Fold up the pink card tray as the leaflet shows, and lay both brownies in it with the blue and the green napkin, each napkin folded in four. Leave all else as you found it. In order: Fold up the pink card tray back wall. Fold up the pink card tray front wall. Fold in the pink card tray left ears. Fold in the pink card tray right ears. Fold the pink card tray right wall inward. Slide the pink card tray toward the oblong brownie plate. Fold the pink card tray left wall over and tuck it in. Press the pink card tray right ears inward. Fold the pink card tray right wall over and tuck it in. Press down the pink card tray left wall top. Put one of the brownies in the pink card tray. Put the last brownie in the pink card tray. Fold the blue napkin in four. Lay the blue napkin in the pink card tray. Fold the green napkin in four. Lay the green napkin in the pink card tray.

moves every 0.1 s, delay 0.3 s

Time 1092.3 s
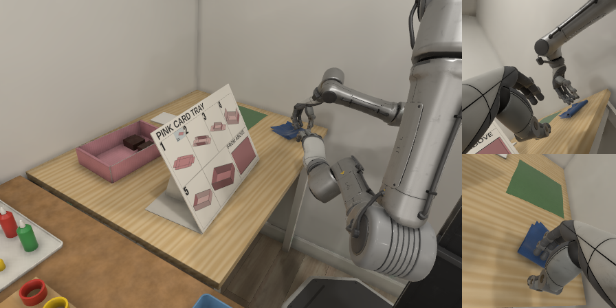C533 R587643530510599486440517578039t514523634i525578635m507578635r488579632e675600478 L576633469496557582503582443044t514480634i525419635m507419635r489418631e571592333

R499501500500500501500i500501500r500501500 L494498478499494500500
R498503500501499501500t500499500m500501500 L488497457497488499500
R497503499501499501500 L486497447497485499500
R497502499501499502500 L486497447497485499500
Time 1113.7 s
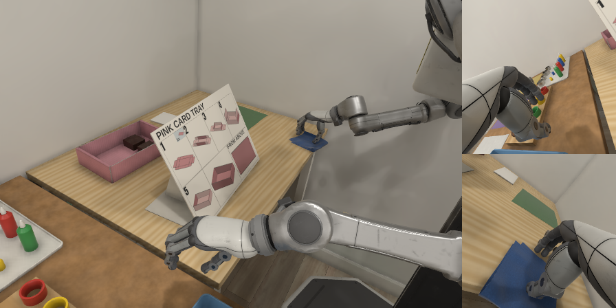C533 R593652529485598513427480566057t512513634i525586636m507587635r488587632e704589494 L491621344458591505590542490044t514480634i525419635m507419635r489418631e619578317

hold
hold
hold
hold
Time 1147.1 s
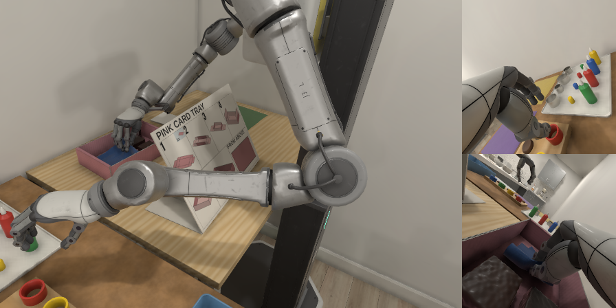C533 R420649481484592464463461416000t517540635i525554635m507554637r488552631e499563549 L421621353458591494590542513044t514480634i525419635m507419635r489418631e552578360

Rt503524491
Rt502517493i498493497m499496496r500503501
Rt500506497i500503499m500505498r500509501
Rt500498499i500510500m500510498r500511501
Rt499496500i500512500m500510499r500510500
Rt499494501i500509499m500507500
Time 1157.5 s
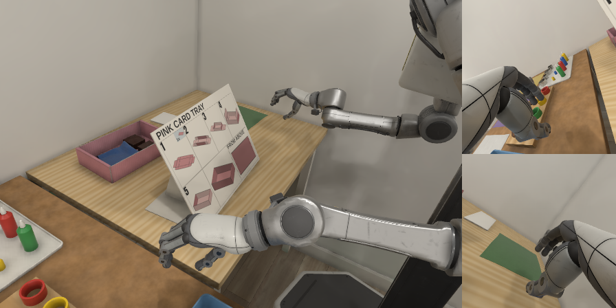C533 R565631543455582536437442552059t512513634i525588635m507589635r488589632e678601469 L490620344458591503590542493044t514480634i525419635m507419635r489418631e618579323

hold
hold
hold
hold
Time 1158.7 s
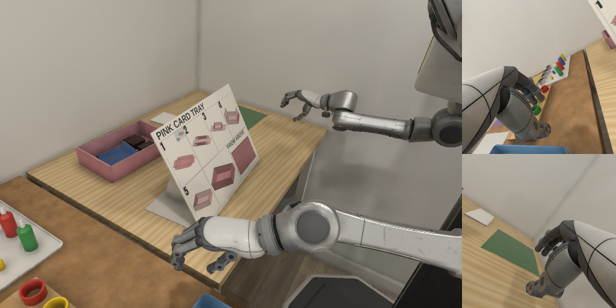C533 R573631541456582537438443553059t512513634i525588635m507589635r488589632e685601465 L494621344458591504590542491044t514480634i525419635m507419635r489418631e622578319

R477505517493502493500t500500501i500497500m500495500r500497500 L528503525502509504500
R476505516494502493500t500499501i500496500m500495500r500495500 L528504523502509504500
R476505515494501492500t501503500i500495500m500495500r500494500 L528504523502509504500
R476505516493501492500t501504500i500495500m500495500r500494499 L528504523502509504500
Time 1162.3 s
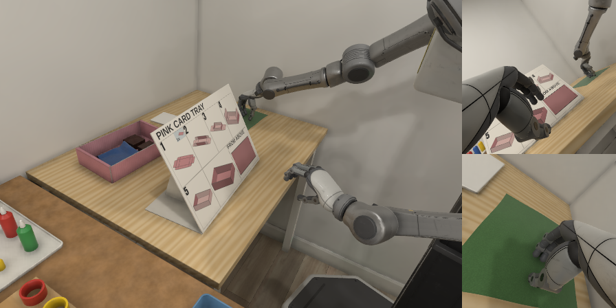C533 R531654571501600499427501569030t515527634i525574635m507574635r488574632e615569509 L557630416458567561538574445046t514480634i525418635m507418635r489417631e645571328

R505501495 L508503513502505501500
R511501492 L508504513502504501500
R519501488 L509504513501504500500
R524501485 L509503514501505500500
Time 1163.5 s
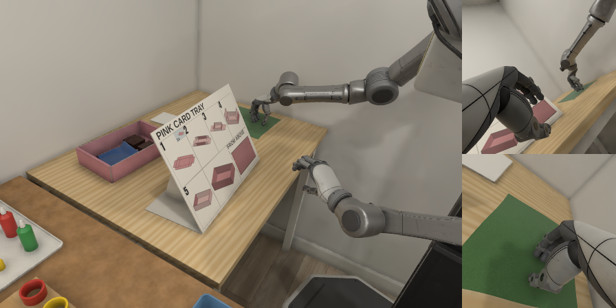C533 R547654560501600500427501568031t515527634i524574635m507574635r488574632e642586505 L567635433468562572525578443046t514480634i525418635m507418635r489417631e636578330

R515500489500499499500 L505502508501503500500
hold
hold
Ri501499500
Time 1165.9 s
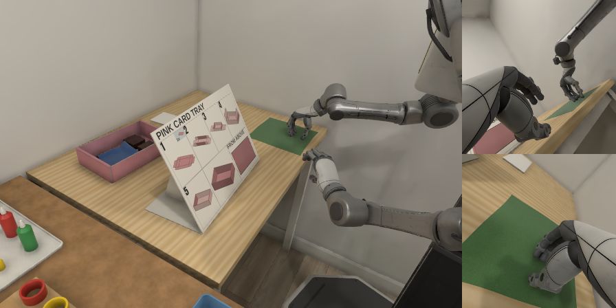C533 R584654534500600500421500562030t515527634i524573635m507574635r488574632e686597489 L580643457482554582512584447046t514480634i525418635m507418635r489417631e626589343

R515501491
R519501488500499499500i500499500
R519501488
R515501491
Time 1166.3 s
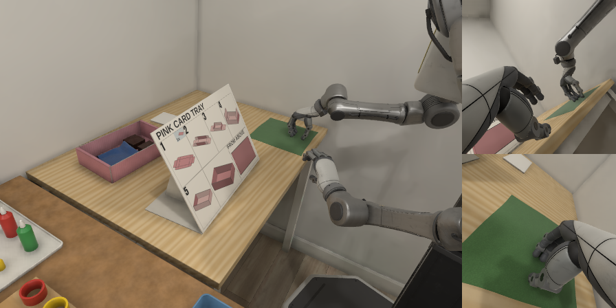C533 R585654533500600500421500562030t515528634i525574635m507574635r488574632e688597488 L580643457482554582512584447046t514480634i525418635m507418635r489417631e626589343

R510501494i499499500
R507501496
R506501496
R505501497
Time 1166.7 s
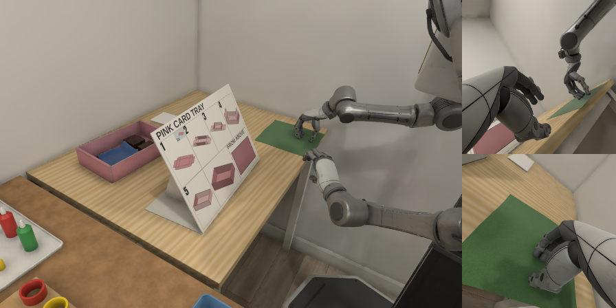C533 R592654529500600500421500561030t515527634i525574635m507574635r488574632e694597485 L581643457482554582512584447046t514480634i525418635m507418635r489417631e626589343

hold
hold
Ri500498500
R500500499500500500500t500498500i500501500m500503500r500502500 L500500501
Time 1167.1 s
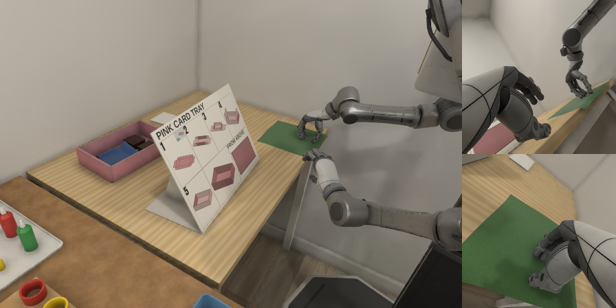C533 R595654528500600500421500561030t515527634i525574635m507574635r488574632e697596483 L580643457482554582512584447046t514480634i525418635m507418635r489417631e626589343

R501496499501500501500i500502500 L502501505500501500500
R502492498502501502500 L505503509
R502489498502501503500t499497500i500504500m500503500r500503499 L506504511501502500500
R503489498502501504500t500498500i500502500m500502500 L506504511501502500500
R509492499505501506500t499497500i500503500m500503500r500503500 L506504511501502500500
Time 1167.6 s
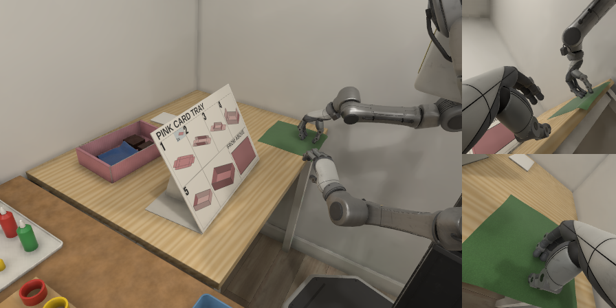C533 R595654528499600501421499561033t515526634i525575635m507576635r488576632e697596483 L581643458482554582512584447046t514480634i525418635m507418635r489417631e626590344

R516495499507500509500m500501500 L506504511501502500500
R520496499508500510500t500497500i500503500m500502500r500502500 L506504511500502501500
R521496499509500511500 L506504511500503501500
R520497499509500511500t500498500i500502500m500502500r500502500 L506504511501503500500
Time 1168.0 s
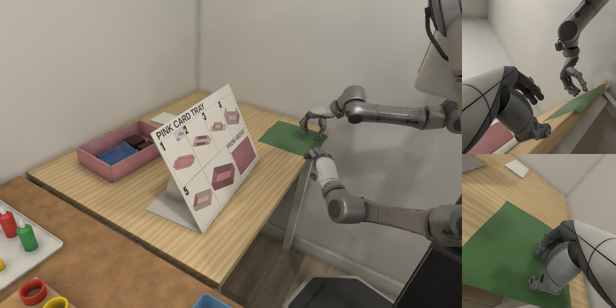C533 R597650528493600505422492562039t514524634i525578635m507579635r488579631e701596479 L583645463484553583510585448046t514480634i525418635m507418635r489417631e625591348

R520497499509500511500t500498500 L506505511
R519497499509500511500i500502500m500502500r500502500 L505504511501502500500
R520499500509500511500i500501500 L505504511
R518501501509500511500t500499500 L505504511500502500500e492505507
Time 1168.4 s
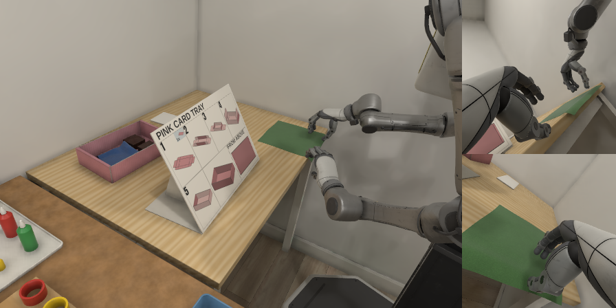C533 R604648528479596517425473560044t514521634i525581635m507581635r488581631e711594466 L586647469487553584508585448046t514480634i525418635m507418635r489417631e623593352

R516504501508500510500 L506505512500502500500e490505507
R515506501508500510500 L505505511501502500500e491505507
R514506501507500510500 L504505510e493504508
R510504500505500506500 Le496502504
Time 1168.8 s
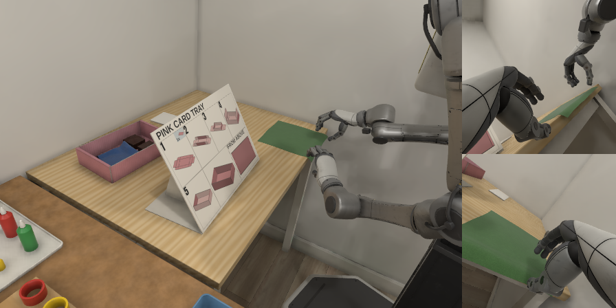C533 R612647529464589528430454555047t513519634i525582636m507583635r488583631e713593450 L588649474489552585506586449046t514480634i525418635m507418635r489417631e621595356

hold
hold
R499500500
R500500500500500501500 L500500500
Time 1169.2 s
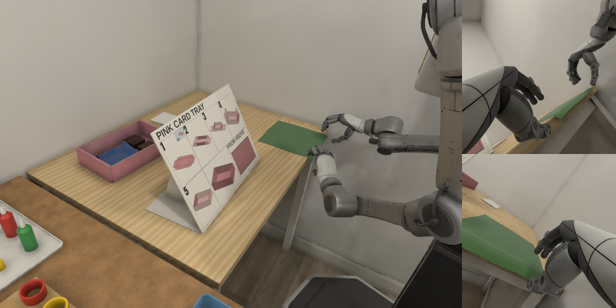C533 R617649530453581536437441550047t513519634i525582636m507583635r488583631e708594439 L590651478490551586506586449046t514480634i525418635m507418635r489417631e618597359

R506502501503500504500 L501502504500501500500
R512504501506499507500 L503504508
R515506502507499509500 L504505510e493503509
R515506502507500510500 L504506510500501500500e491503508
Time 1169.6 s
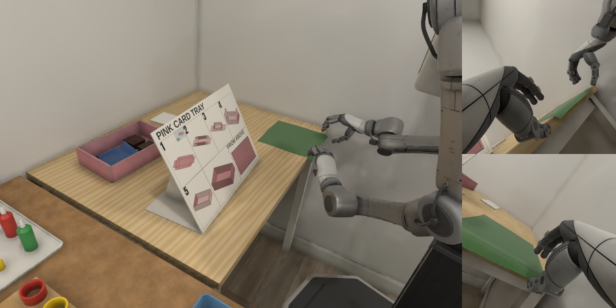C533 R617649530452580537438439549047t513519634i525582636m507583635r488583631e707594439 L590651478491551585505586449046t514480634i525418635m507418635r489417631e618597359

R515506502508500510500 L503505510e491504509
R513506503508500509500 L504505510e493503509
R507508506507501509500 L504505510501501500500e493503510
R502510509506502508500 L504506510e493503511
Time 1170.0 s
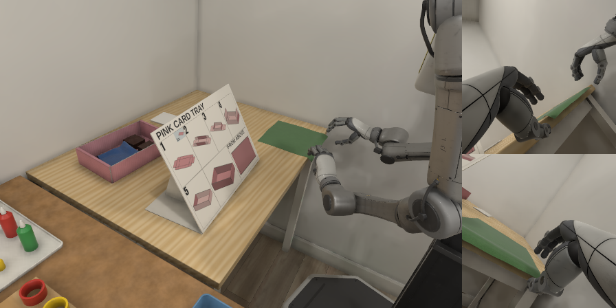C533 R623651531442568544446427542047t513519634i525582635m507583635r488583631e704594436 L592654482492551586505586449046t514480634i525418635m507418635r489417631e615598362

R498511510506502507500 L503505510500501500500e493503510
R497510509505502506500 L503505509e493502509
R498506505503502504500 L502503505
hold
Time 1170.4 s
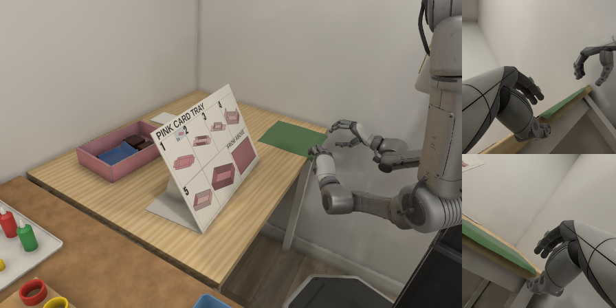C533 R626654534435557551456418535047t513519634i525582636m507583635r488583631e698597439 L594656486492550586504587450046t514480634i525418635m507418635r489417631e612599367

L500499499
hold
hold
hold
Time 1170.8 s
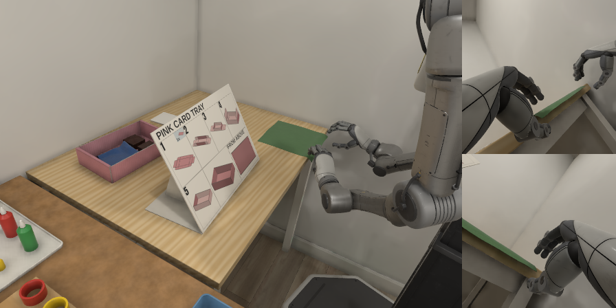C533 R625657537433550555462413532047t513519634i525582636m507583635r488583631e693599444 L595657489493550586504586450046t514480634i525418635m507418635r489417631e610600369

R499500500
R498501499
hold
hold
hold
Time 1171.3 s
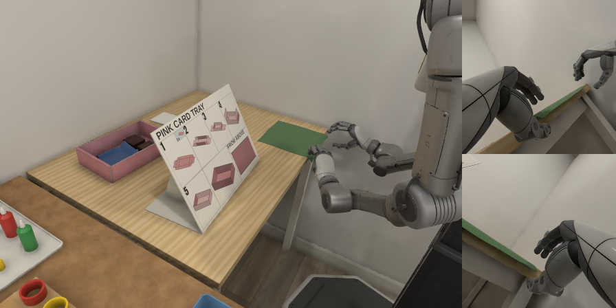C533 R625657537433550555462413532047t513519634i525582636m507583635r488583631e693599444 L594657489493550586504586450046t514480634i525418635m507418635r489417631e610600369

R495499504 L498499507
R489498508 L496499515e488503511
R486498511 L494499520e483504513
R486499510t500502500i500498500m500499500r500498500 L493499518t500498500i500502500m500502500r500502500e484503512
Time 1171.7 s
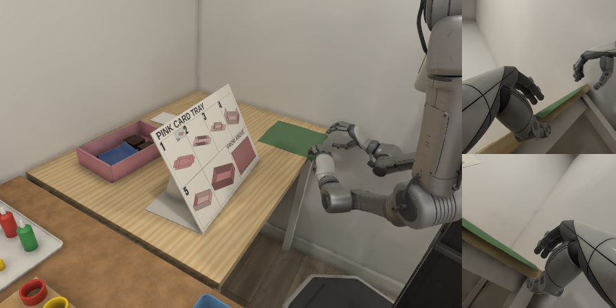C533 R624657537433550555462413532047t513519634i525582636m507583635r488583631e692599444 L594657489493550586504586450046t514480634i525418635m507418635r489417631e610600369

R490498507t501505500i500495500m500496500r500495500 L495497513t501495500i500505500m500505500r500505500e489502509
R493497504i500495500m500496500 L498496507m500505500r500505500e493501504
R497497501t501504500i500495500m500496500r500495500 L499496502t501496500i500505500m500505500r500505500e495501500
R500497500t501505500i500495500m500495500r500495500 L500497500t501496500i500505500m500505500r500505500e495501498
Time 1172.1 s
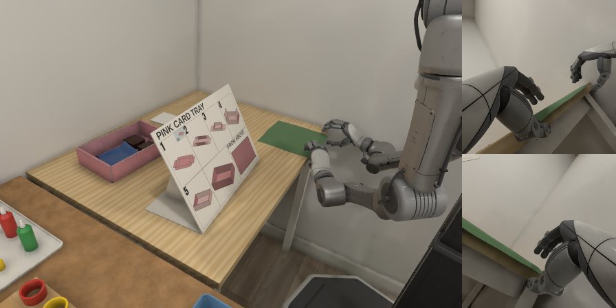C533 R619657541433550555462413532046t514520634i525581636m507582635r488582631e689600447 L592657497493550586504586450044t514479634i525419635m507419635r489419631e605601374

Rt500503500i500495500r500495500 L500498499i500505500m500505500r500505500
R500498499t500503500i500495500m500496500r500495500 L500498499t501497500i500505500m500505500r500505500
Rt500503500i500496500m500496500r500496500 L500498499t501497500
Rt500503500m500496500 Lt501496500
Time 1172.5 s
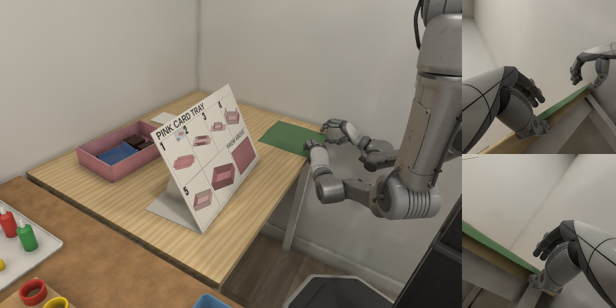C533 R618656543433550555462413532033t515526634i525574636m507576635r488575631e688600448 L592656499493550586504586450031t515474634i525426635m507426636r489426631e602601375

Rt501503500m500497500 Lt500499500i500501500m500501500r500502500
Ri500497499m499500500r500497500 Lt500494499i500505499m500503499r500505500
Rt501509498i500493498m500498499r500494500 Lt500499500i500503500m500503500r500503500
Rt500501500i500497500m500497500r500498500 Lt500497500i500504500m500505500r500505500
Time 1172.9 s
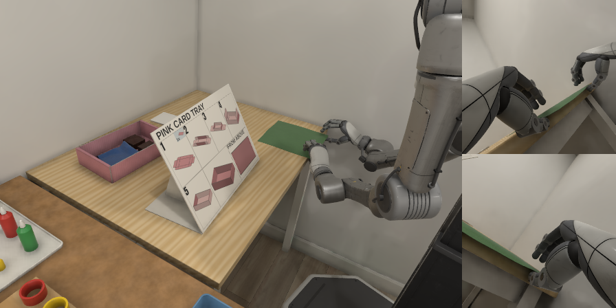C533 R618656543433550555461413532026t515529634i525570636m507572635r488571631e688600448 L592656499493550586504586450024t515470634i525430635m507430635r489429631e602601375

Rt500502501i500498501m500496501r500497500 Lt500498501i500503501m500504501r500505500
Rt500500501i500498501m500497501r500495500 Lt500497500i500504500m500505500r500505500
Rt500503500i500496500m500495500 Lt501496500i500505500m500506500r500505500
Rt501505500i500495500m500494500r500495500 Lt501495500i500506500m500506500r500505500
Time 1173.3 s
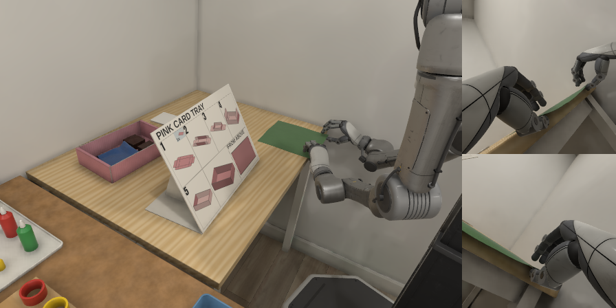C533 R618656543433550555461413532017t516534633i525565635m507568635r488566631e688600448 L592656499493550586504586450016t516467634i525435635m507434635r489435631e602601375

Ri500495500m500495500r500495500 Li500505500m500506500r500505500
Rt501504500i500495500m500495500r500495500 Lt501496500i500506499m500506499r500505500
Rt501504500i500495500m500494500r500495500 Lt501496500i500506499m500506499r500505500
Rt501504500i500495500m500495500r500495500 Lt501495500m500505500r500505500
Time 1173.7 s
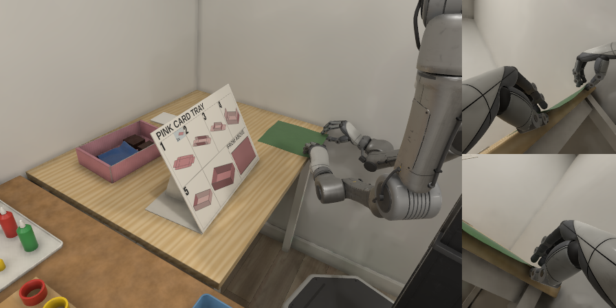C533 R618656543433550555461413532008t516537634i525561636m506562636r488560631e688600448 L592656499493550586504586450005t516462634i525441636m507441636r489442632e602601375

Rt501504500i500494499m500494500r500495500 Lt501494500i500504500
Rt501504500m500494499 Lt501493499m500502499
Rt501506500 Lt501492498i499503499m499505498
Rt501504499m500498499 Lt502483494i498507497m499508496
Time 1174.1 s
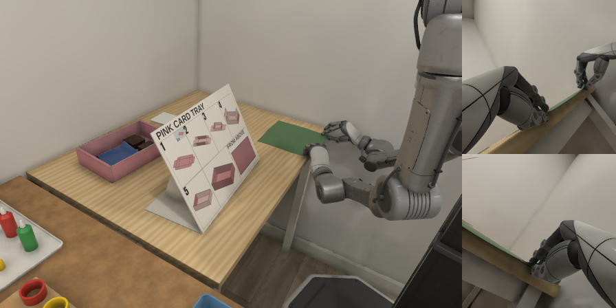C533 R618656542433550555462413532000t517541634i525555636m506556636r488554632e688600448 L592655499493550586504586450000t517461635i525446635m507446637r489448632e602601375

Rt502513496i498492497m499495498 Lt502480493i497509497m499509496
Rt502519493i497489496m499492497 Lt502486496i498505498m500507497
Rt502514496i497492497m500494498 Lt502485495i498506497
Rt502513495 Lt502483494i498509496m499507496
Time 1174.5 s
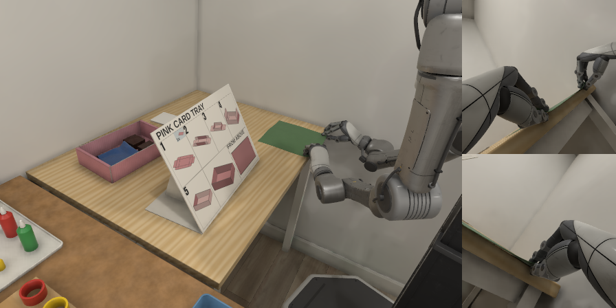C533 R618656542433550555462413532000t517541635i526554636m507554636r488551631e688600448 L592655499493550586504586450000t517459635i525448635m507446637r489449632e602601375

Rt502516495i497492497m500494497 Lt502486495i498508497m499506497
Rt502513496i498493497m499495497 Lt502484494i497510496m499507496
Rt502515495m499494497 Lt501486495i497509497m499506497
Rt502517495i497491497 Lt501488496i498508497
Rt502519493i497491496m499493496 Lt501489496i498508497
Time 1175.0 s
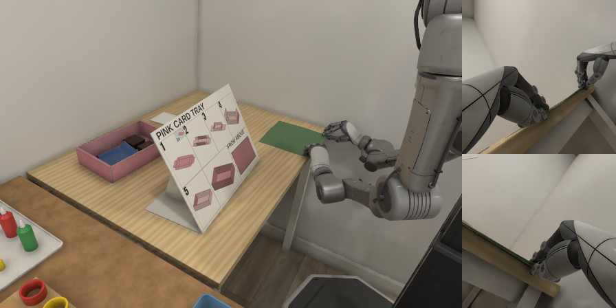C533 R618656542433550555462413532000t517541635i525552635m507553637r488551631e688600448 L592656499493550586504586450000t517457635i526446636m507446636r489449632e602601375

Rt502521492i497489495 Lt501486495i498509496
Rt502518493i497489495 Lt501488496i498508497
Rt502516494i497490496m500493497 Lt501489496
R499497500t501512496i497492497m500495497 L499497500t501489496
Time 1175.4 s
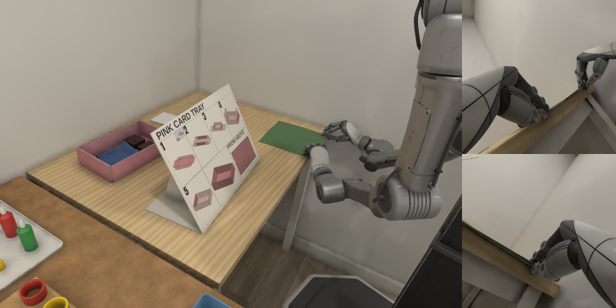C533 R618656542433550555462413532000t517542635i525553635m507553637r488551631e688600448 L592656499493550586504586450000t517457635i526445636m506447636r489449632e602601375

R499493499499500498500t501512496 L499493500500500499500t501489496
R498489499499500497500t501512496 L499489500499500498500t501487496
R498487499499501497500t501512496m499495498 L498487500499500498500t502485495i497509496m500506497
R498486499499501497500t501512496i498493497 L498486500499500497500t502483494i497510496
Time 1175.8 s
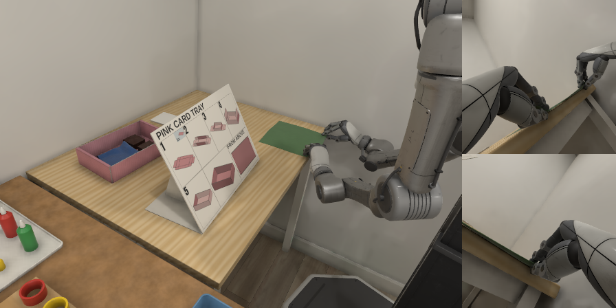C533 R618655543433550555461414532000t517542635i526553635m507553636r488551631e689600448 L592655499493551586504586449000t517457635i526446636m506447636r489449632e602601374

R498483500498501496500t501512496 L499484500499500496500t501488496i498508497m500505497
R499481500498501495500t501513496 L499481500498500496500t501489496
R499480500497501495500t501512496i497492497 L499480500498500496500t501489496
R498480500498501495500t501512496 L499481500498500496500t501489497m500505498
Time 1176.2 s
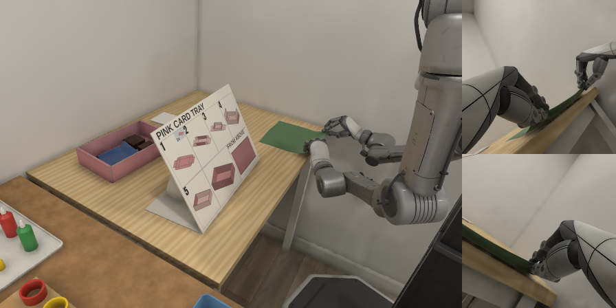C533 R617650542437555554457417535000t517542635i526553635m506553636r488551631e691599444 L591650499495553585508585448000t517457635i526445636m506447636r489449632e604601371

R498480499498501495500t501512496 L498481500498500496500t501488497
R497481500498502494500t501512496 L497481500498500495500t501488497
R496481501497502493500t501512496 L496482501497500495500t501489496
R495481502497502493500t501512496 L496482502497500494500t501489496
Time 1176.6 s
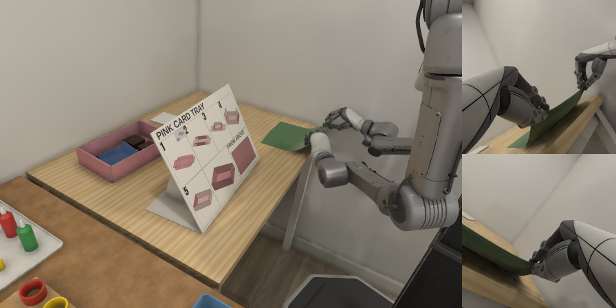C533 R616643543441561553452421538000t517542635i526553636m506553636r488551631e695598440 L591643500498555583512583445000t517457635i526446636m507447636r489449632e606600367

R495481502497501493500t501512496 L496482502497500494500t501489496
R495481502497501493500t501512496 L495482502497500494500t501489496m499505497
R495481502496501493500t501513496 L495482502497500495500t501489496
R496486501497501495500t501512496 L497486501498500496500t501489496
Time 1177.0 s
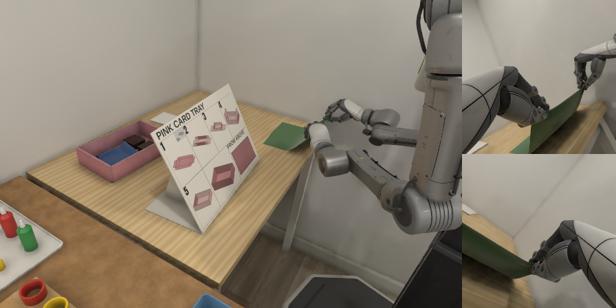C533 R615635544450570551445429544000t517542635i526554636m506553636r488551631e700596439 L589635500503559580519579441000t517457635i527446636m507447637r489449632e607600365

Rt501513496 Lt501488496
Rt501512496 Lt501488496
Rt501512496 Lt501488496
Rt501512496 Lt501488496
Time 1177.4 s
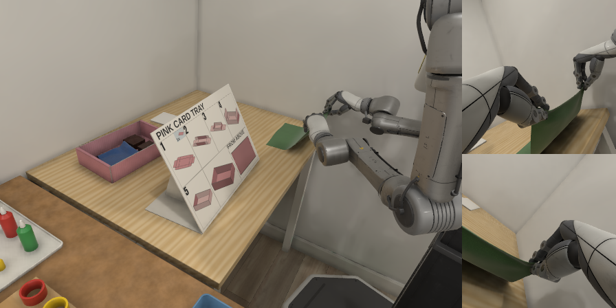C533 R613629545457576548440436548000t517542635i526554636m506553636r488551631e706595445 L588629501508562578524575438000t517457635i526446636m507447636r489449632e607600364

Rt501512496 L500499499t501488496
R501498499t501512496 Lt501488496
Rt501512496 Lt501488496
Rt501512496 L499499498t501488496
Rt501512496 Lt501488496
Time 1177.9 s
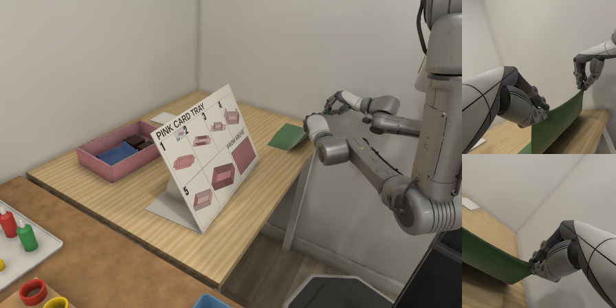C533 R613629545457576548440436548000t517542635i526554636m506553636r488551631e707595445 L588629501508562578524575438000t517457635i526446636m507447636r489449632e607600364

Rt501512496 Lt501488496
Rt501512496 Lt501489496
Rt501512496 Lt501489496
Rt501512496 L500499499t501488496
R499496499499501498500t501512496 L499496500499500499500t501488496
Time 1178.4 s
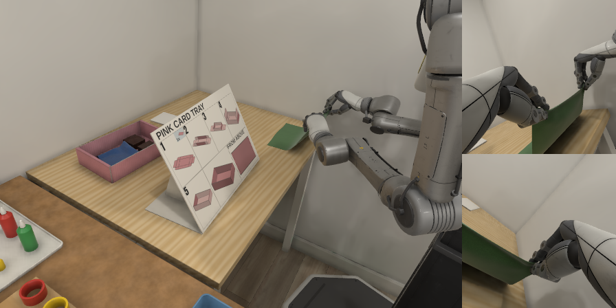C533 R614629545457576548440436548000t517542635i526554636m506553636r488551631e707595445 L588629501508562578524575438000t517457635i526446636m507447636r489449632e607600364

R497493500499501496500t501512496 L498493500499500498500t501488496
R496491501498501496500t501512496 L497491500499500497500t501488496
R496490501498501496500t501512496e511498519 L496491501498500496500t501488496
R493494502498501494500t501512496e509499524 L493494503497500495500t501488496
R489498504497501493500t502514495i497491496m500495497e502501528 L489498505497500495500t501488496
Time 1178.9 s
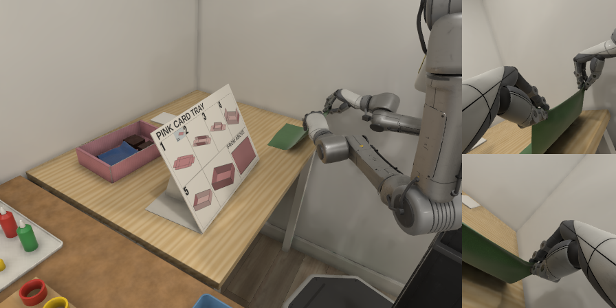C533 R613628545460578548438439549000t517542635i526554636m506553636r488551631e708595447 L587628502509563577526574437000t517457635i526446636m507447636r489449632e607600364

R485501506496501492500t501514495 L486502506497500494500t501488496
R484502506496502492500t501514495 L484503506497500494500t501488496
R483504506495502491500t501512496i498491497 L484506505496500493500t501488496
R482507506495502489500t501512496 L484508505495500492500t501488496
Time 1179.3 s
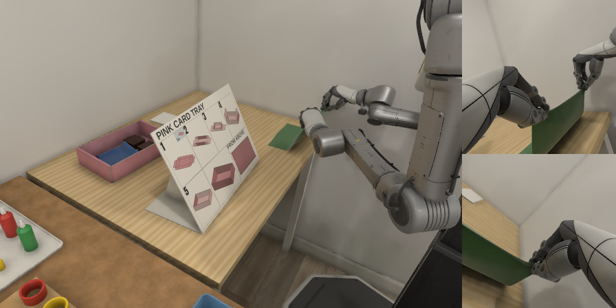C533 R610626547468583545434446553000t517543635i525554636m507553636r488551631e711595456 L584626503513565575530569434000t517457635i526446636m507447636r489449632e605601366

R482509507495502489500t502515495i497489496m499494497 L484510505495499492500t501488496
R482510506495502489500t502517494i496489496m499493497 L485511505495499492500t501488496
R484511506495502489500t502519493i496488495m499493496 L486512505495500492500t501488496
R485512505495502490500t502521492i496487495m499492496 L487513504496500492500t501488496
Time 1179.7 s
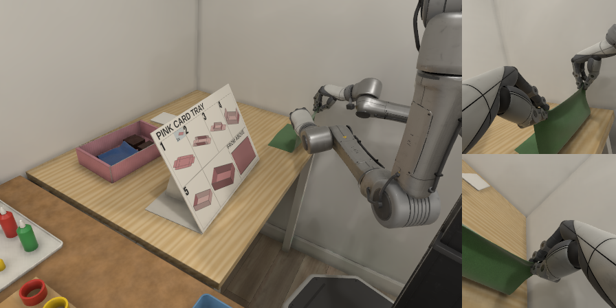C533 R603629550481590540429460558000t517543635i526554636m507553636r488551631e706596469 L577629506521568570538561430000t517457635i526446636m507447636r489449632e599602370

R486513505495502490500t503523491i497485494 L488514504496500492500t501489496
R487512504495502490500t503523491 L489513504496500493500t501489496
R491508503497502493500t503523491 L492508502497500495500t501489496
Rt502522490i493489495m499492495 Lt501488497
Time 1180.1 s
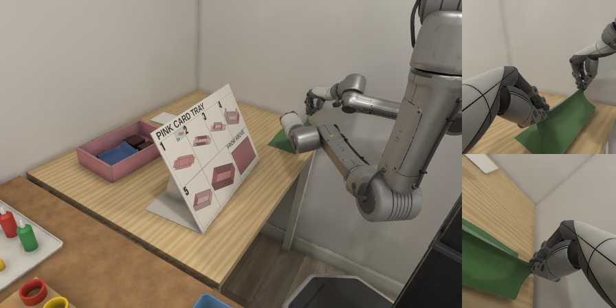C533 R597635553496594533426475563000t517543635i524554636m507553636r488551631e696598479 L572635509529570566545551427000t517457635i526446636m507447636r489449632e592602374

R501499499500500500500t502517493i494492496m499493496 L500500498t501488497
R502498498t501511497i495495498m500495498 Lt501489496
Rt501510497 Lt501489496
Rt501510497i497492497 L500499499t501489496
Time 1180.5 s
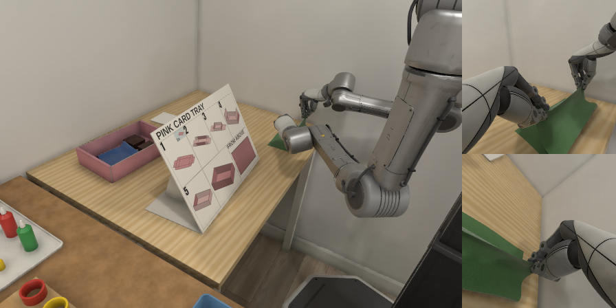C533 R594639554505595529426484565000t517544634i528551635m507553636r488551631e689598484 L569639510533570563548546425000t517457635i526446636m507447636r489449632e587602376

Rt501510496 Lt501489496
Rt501510496 Lt501489496
Rt501510496 Lt501489496
Rt501511497 Lt501489496
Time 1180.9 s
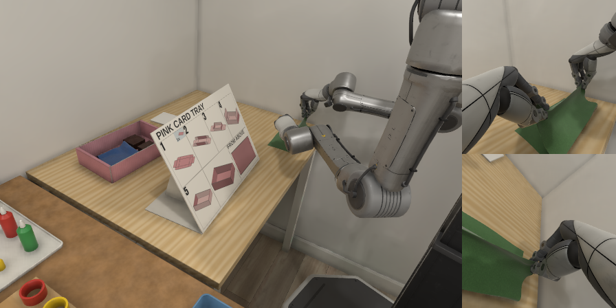C533 R594638554504595529426483565000t517544635i526554636m507552637r488551631e689598484 L570639510533570563548546425000t517456635i527446636m507447636r489449632e587602376

R498501501499501498500t501511497 L498501500499500499500t501489496
R494505504497501495500t501511497 L494505503497500496500t501489496
R490508506496501493500t501511496m499496497 L490508506497500494500t501489496
R490509506496502492500t501512496 L489509506497500494500t501488496i497508497
R491508505497502492500t501512496m499495497 L490509505497500494500t501488496
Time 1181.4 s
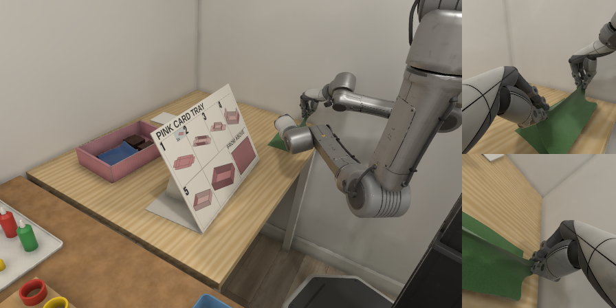C533 R594639554505596529426484565000t517544635i526554636m507552637r488551631e688598484 L569639510533570563548545425000t517456634i527446636m507447636r489449632e587602376

R492507503497501493500t501511496 L491508503497500495500t501485495i497509496m499506497
R493507502497501494500t501510497e482496512 L492507502497500496500t501488496i497508497m499505497
R493508503498501494500t501510497e483496511 L493508502497500496500t501489496e491498509
R494506503498501496500t501511496 L494506502498500497500t501489496i497508497
